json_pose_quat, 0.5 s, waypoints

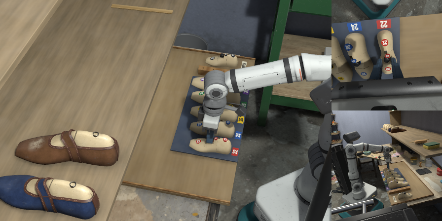R 261 346 73, 0 1 -100, -76 65 0, 21. Base. Camera -676 995 1293, 64 -33 -70, -46 -89 0
{"arm": {"position": [0.261, 0.346, 0.073], "rotation": [0.003, -0.421, 0.907, 0.002], "gripper": 0.021}, "base": [0.000, 0.000, 0.000]}

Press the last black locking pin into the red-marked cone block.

{"arm": {"position": [0.247, 0.301, 0.144], "rotation": [-0.001, -0.420, 0.907, -0.001], "gripper": 0.061}}
